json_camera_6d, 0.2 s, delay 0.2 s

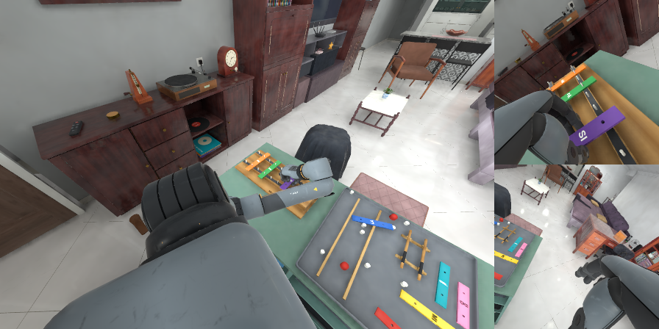R 488 426 -119, 0 70 72, 88 -34 33, 96, tips 17 -13 122, 29 106 123, 6 107 125, -18 107 121. L 203 79 785, 6 66 75, 70 51 -51, 21, tips 16 -28 123, 25 -65 124, 6 -66 125, -13 -42 57. Base. Head 62 46. Camera 681, 0 -70 -72
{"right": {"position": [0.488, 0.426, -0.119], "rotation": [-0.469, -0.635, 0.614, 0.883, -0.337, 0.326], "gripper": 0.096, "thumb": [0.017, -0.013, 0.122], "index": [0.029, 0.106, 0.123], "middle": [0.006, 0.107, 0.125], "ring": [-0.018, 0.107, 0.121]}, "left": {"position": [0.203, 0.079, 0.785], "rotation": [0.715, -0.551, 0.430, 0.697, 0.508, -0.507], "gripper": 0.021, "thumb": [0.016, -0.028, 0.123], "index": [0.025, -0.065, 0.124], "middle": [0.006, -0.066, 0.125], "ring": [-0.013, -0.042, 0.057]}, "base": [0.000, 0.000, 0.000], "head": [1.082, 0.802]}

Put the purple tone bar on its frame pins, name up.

{"right": {"position": [0.488, 0.426, -0.119], "rotation": [-0.470, -0.635, 0.614, 0.883, -0.338, 0.326], "gripper": 0.096, "thumb": [0.017, -0.013, 0.122], "index": [0.029, 0.106, 0.124], "middle": [0.006, 0.107, 0.125], "ring": [-0.018, 0.107, 0.121]}, "left": {"position": [0.203, 0.089, 0.796], "rotation": [0.715, -0.550, 0.431, 0.696, 0.508, -0.507], "gripper": 0.006, "thumb": [0.018, -0.042, 0.119], "index": [0.024, -0.058, 0.122], "middle": [0.006, -0.058, 0.122], "ring": [-0.013, -0.041, 0.058]}, "base": [0.000, 0.000, 0.000], "head": [1.081, 0.802]}
